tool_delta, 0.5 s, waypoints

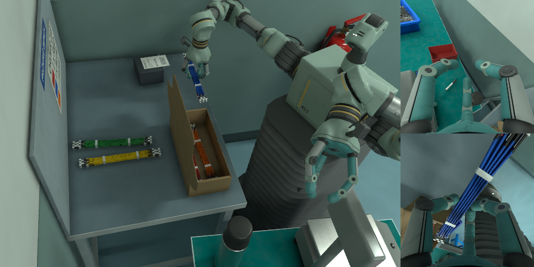R 70 940 1107, -1 100 0, 97 1 26, 20, tips 0 -26 145, 7 12 140, -7 12 140. L 290 585 367, -35 45 -82, -79 -62 0, 36, tips 0 26 147, 23 -13 147, -22 -13 147. Base. Camera 1077, 7 76 65, 100 -9 0

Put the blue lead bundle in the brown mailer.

R289474479500499501485t500527487i487483488m514483487 L500500500500500500501t500500500i500500500m500500500 B500500500
